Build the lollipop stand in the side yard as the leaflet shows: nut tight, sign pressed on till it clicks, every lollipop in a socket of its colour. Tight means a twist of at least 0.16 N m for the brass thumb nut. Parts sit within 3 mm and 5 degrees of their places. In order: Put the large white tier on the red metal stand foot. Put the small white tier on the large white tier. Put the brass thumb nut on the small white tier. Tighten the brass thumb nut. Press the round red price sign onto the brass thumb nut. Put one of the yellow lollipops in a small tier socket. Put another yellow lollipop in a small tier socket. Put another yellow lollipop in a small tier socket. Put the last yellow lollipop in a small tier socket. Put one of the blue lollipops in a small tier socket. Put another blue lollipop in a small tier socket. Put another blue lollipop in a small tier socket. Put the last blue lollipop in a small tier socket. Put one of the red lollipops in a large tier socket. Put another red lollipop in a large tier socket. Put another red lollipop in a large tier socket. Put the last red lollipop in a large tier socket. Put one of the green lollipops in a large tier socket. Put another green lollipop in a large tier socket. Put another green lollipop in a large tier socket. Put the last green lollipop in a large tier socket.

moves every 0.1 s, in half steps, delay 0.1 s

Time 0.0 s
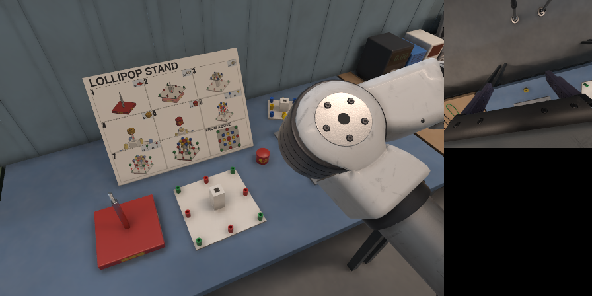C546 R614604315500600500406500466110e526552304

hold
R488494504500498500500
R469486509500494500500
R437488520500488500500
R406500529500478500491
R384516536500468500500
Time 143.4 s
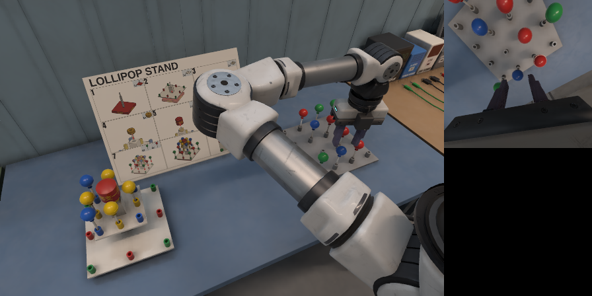C546 R578633379500600499600500500042e497570341

hold
R498518501
R498534501500500500497
R498544501
R500538503
R500524500
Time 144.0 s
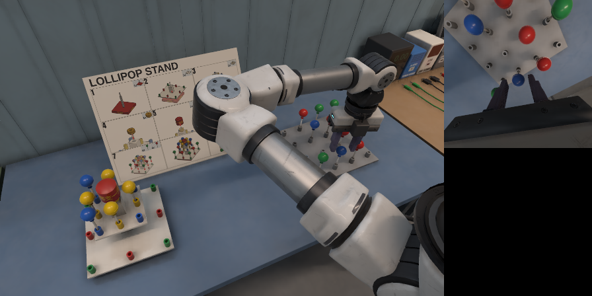C546 R578638379500600499600500501042e497572342

hold
hold
R500500500500500500484
hold
hold
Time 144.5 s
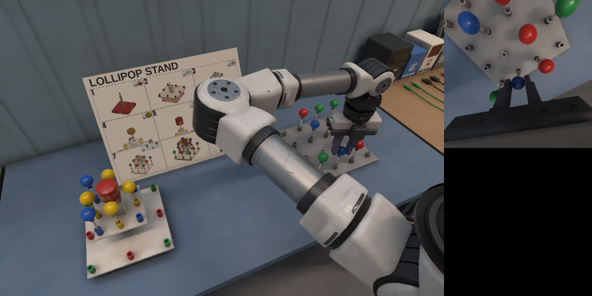C546 R578641379500600499600500501027e497574342

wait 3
R500472500
R498440501
R489412498
R475402494500502500500e485462474
R454404490500504500500
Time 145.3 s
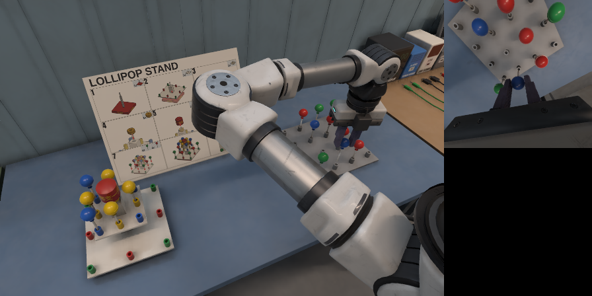C546 R577631379500600499600500500026e496568340

R436414486500506500500
R414432480500508500500
R399446476500510500500
R384462473500512500500
R374474470500516500500e439520400
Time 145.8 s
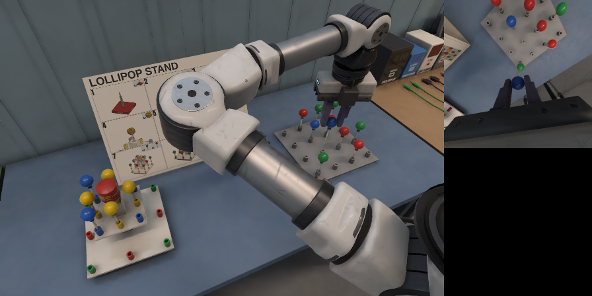C546 R559611375501600500600499495026e485562324

R369484469501518502500e447506387
R366492469501520502500e456500383
R367494468501522502500e464508387
R367496468500524500500e475500388
R367496471501524502500e484502397
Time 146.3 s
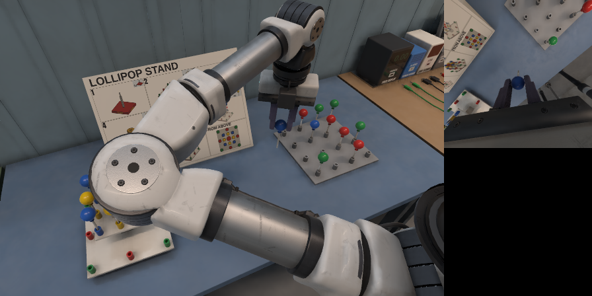C546 R527607366501600502598499478026e473565296

R366496469501522502500e493494402
R366498469501524502500e498494408
R366498469501524502500e501500422
R369500469501522502500
R367502468501520502500e506496442
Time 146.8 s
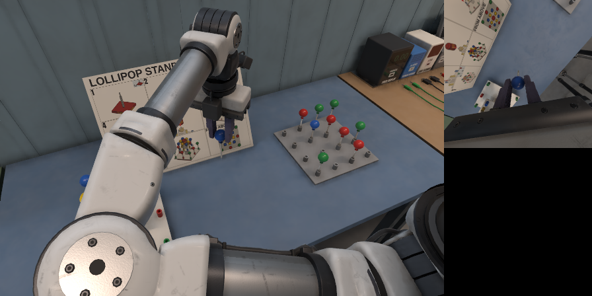C546 R493606357501600503591500458026e471565271

R367504468501520502500e508492451
R367504468501518502500
R371512470500514500500
R377520470500512500500
R406526479
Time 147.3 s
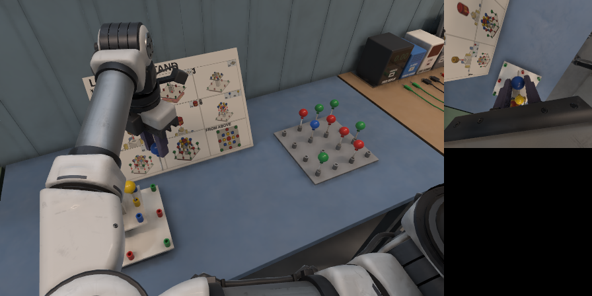C546 R460607349502600504583500445026e472567260

R438530484500504503500
R471522495500502503500
hold
hold
hold
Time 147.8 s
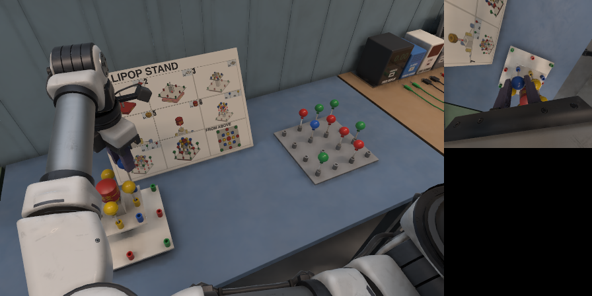C546 R445612345502600504581501441026e471571259

hold
R498506501
R498514501498500501500
R498522501
R501526502
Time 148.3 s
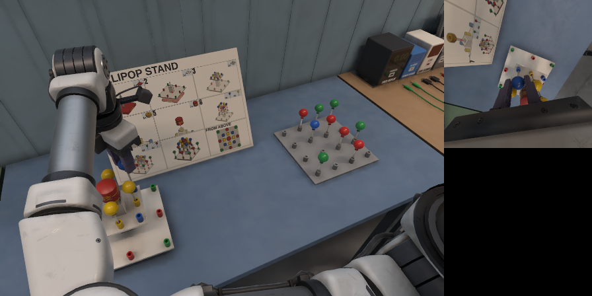C546 R445614345501600503581501441026e471571260

R500524500
R500518500
R500510500
hold
hold
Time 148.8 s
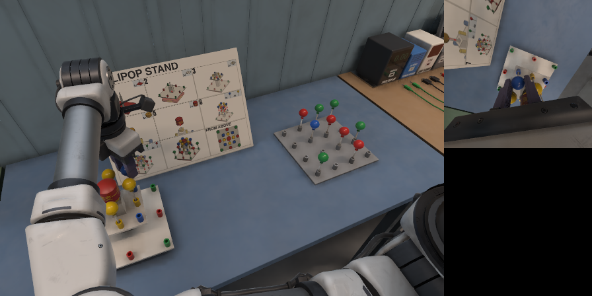C546 R445619345501600503581501441026e471573259

hold
R500500500500500500514
R500500500500500500509
hold
hold
hold
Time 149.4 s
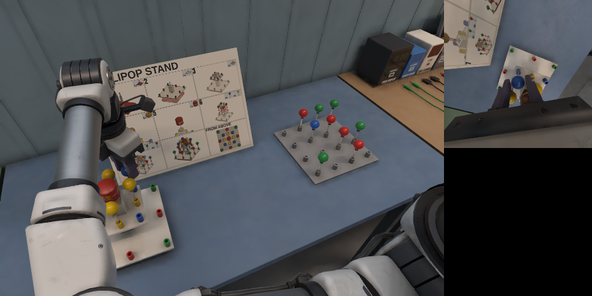C546 R445619345501600503581501441035e471573259

hold
hold
hold
hold
R500480500
R504462502
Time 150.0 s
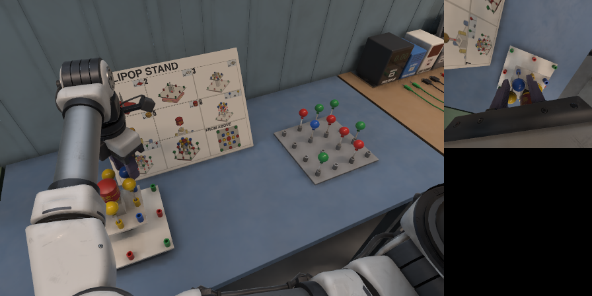C546 R445619345501600503581501441035e471573259

R532462516500504500500
R567476532500508500500
R598492549500514500500
R614500554499518498500
R622506558499524498500
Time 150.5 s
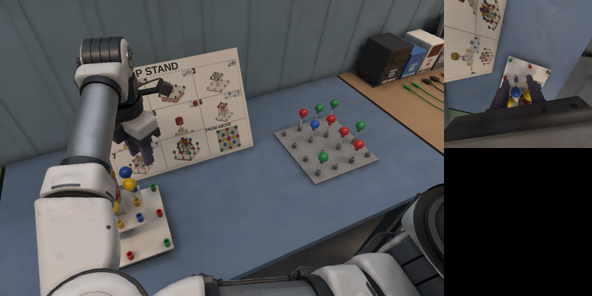C546 R454612350501600503579501439035e471569263

R622510558500526500503
R622512558500530500500
R622514558499532498506
R620516559499534498500
R620518559500534500500
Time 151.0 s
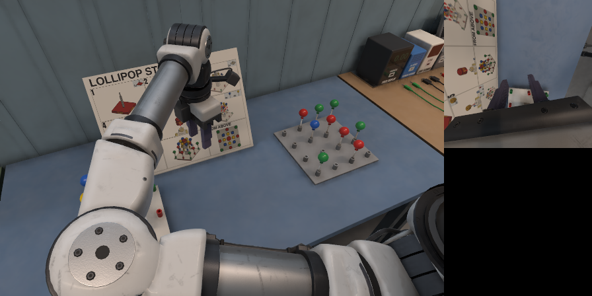C546 R487614366501600502561501421041e470568279

R621518556498534501500
R621518556498534501500
R619518558500534500500
R619518558500534500503
R621520556500532500500
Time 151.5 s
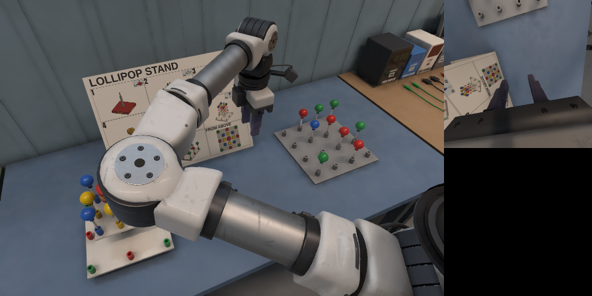C546 R517619382501600500534500406041e474568304

R622522558500530500500
R619524558500528500500
R619526558502526499500
R615530556502522499500e573520596
R609534550500518500500e573524586
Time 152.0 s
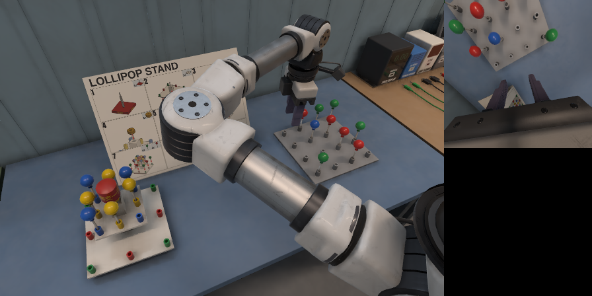C546 R548625397501600499509499400044e488570331

R583534540500512500500
R556534528
R525520513
R508508504
hold
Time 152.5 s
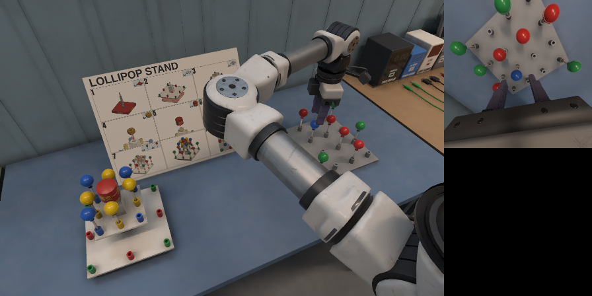C546 R566632406501600499500499400044e501575346

hold
R500518500500500500497
R498536501500500500496
R498546501
R498540501
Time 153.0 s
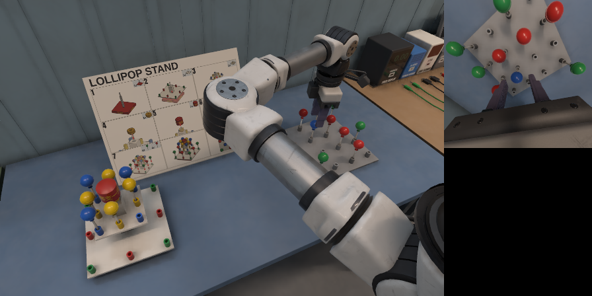C546 R566636406501600499500499400044e501576346

R500524500
hold
hold
R500500500500500500483
hold
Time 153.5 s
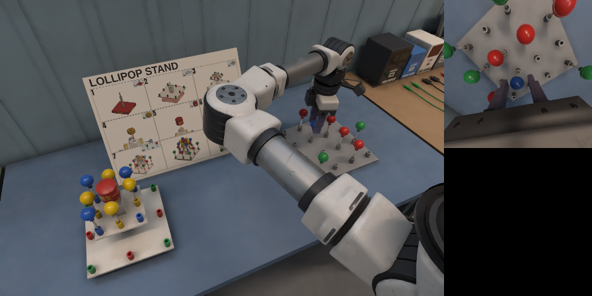C546 R566642406501600499500499400040e501579346

hold
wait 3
R500480500
R498460497
R480456487500502500500
R459468473
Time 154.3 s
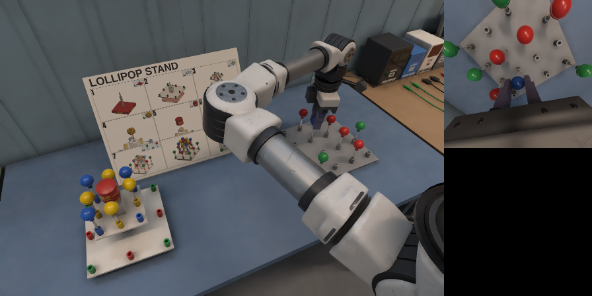C546 R566638406501600499500499400026e500577346

R432472454500504500500
R411470439500506500500
R398470432500508500500
R396470429500510500500
R396472429498510501500e434496394
